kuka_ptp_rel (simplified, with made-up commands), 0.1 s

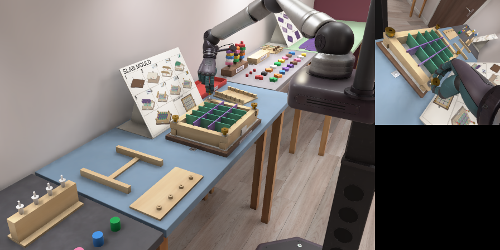R joints 39 76 33 55 -5 79 -130, 569 -148 968, 0 0 -100, -34 94 0, 19, tips 15 29 124, 24 62 125, 6 64 125, -10 43 56, -22 42 51. Torso joints 859. Base. Camera -125 1206 1524, 46 -77 -44, -86 -52 1

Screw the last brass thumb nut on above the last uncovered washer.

PTP_REL {A1 -0.07, A2 -0.09, A3 -0.05, A4 0.07, A5 -0.13, A6 -0.18, A7 -0.04}
GRIP(4.2)
SET_thumb({thumb_x 0.0, thumb_y 0.7, thumb_z -1.1})
